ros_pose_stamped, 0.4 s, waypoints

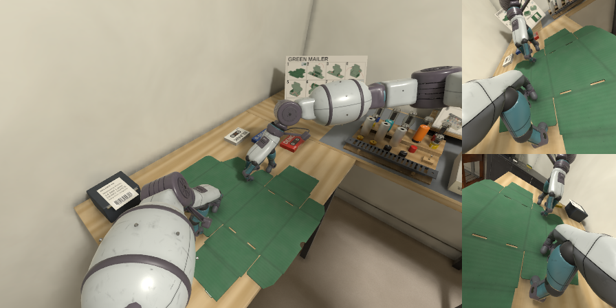R 717 -131 11, -1 -3 -100, 30 95 -3, 39, tips 22 15 142, 24 95 141, 8 54 93. L 721 131 11, 0 3 -100, -25 97 3, 40, tips 22 -15 143, 23 -96 141, 8 -54 93. Base. Camera 398 390 615, 51 -58 -64, -75 -66 0
right_pose: {position: {x: 0.7173, y: -0.1315, z: 0.0105}, orientation: {x: -0.153, y: -0.988, z: 0.013, w: 0.001}}
right_gripper: {position: 0.0389}
right_thumb: {thumb_x: 0.0222, thumb_y: 0.0154, thumb_z: 0.1418}
right_index: {index_x: 0.0236, index_y: 0.0949, index_z: 0.1409}
right_middle: {middle_x: 0.0083, middle_y: 0.0545, middle_z: 0.0928}
left_pose: {position: {x: 0.7213, y: 0.1312, z: 0.0105}, orientation: {x: -0.128, y: 0.992, z: 0.013, w: 0.003}}
left_gripper: {position: 0.0398}
left_thumb: {thumb_x: 0.0216, thumb_y: -0.0148, thumb_z: 0.1427}
left_index: {index_x: 0.0234, index_y: -0.0960, index_z: 0.1408}
left_middle: {middle_x: 0.0084, middle_y: -0.0541, middle_z: 0.0927}
base: {forward: 0.0000, left: 0.0000, turn_left: 0.000}

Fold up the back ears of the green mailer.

right_pose: {position: {x: 0.7172, y: -0.1250, z: 0.0179}, orientation: {x: -0.154, y: -0.976, z: 0.149, w: 0.025}}
right_gripper: {position: 0.0230}
right_thumb: {thumb_x: 0.0245, thumb_y: 0.0226, thumb_z: 0.1394}
right_index: {index_x: 0.0234, index_y: 0.0959, index_z: 0.1415}
right_middle: {middle_x: 0.0084, middle_y: 0.0545, middle_z: 0.0930}
left_pose: {position: {x: 0.7199, y: 0.1242, z: 0.0180}, orientation: {x: -0.124, y: 0.981, z: 0.148, w: -0.019}}
left_gripper: {position: 0.0248}
left_thumb: {thumb_x: 0.0261, thumb_y: -0.0225, thumb_z: 0.1392}
left_index: {index_x: 0.0230, index_y: -0.0966, index_z: 0.1412}
left_middle: {middle_x: 0.0084, middle_y: -0.0545, middle_z: 0.0934}
base: {forward: 0.0002, left: 0.0000, turn_left: 0.000}
